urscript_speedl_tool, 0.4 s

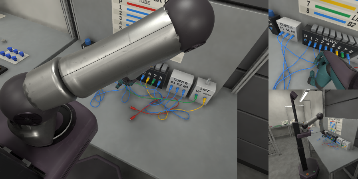R -33 625 564, -40 92 3, 46 17 87, 13, tips 17 27 106, 17 67 108, 7 43 74, -10 40 66, -22 40 59. Base. Camera 1584, 5 76 65, 100 -7 0

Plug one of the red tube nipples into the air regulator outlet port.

speedl(in_tool([-0.067, -0.043, -0.007, 0.16, -0.09, -0.66]), a=5)
rq_move(219)
set_thumb([0.000, 0.000, 0.000])
set_index([0.000, 0.000, 0.000])
set_middle([0.000, 0.000, 0.000])
set_ring([0.000, 0.000, 0.000])
set_little([0.000, 0.000, 0.000])
set_base([0.000, 0.000, 0.000])
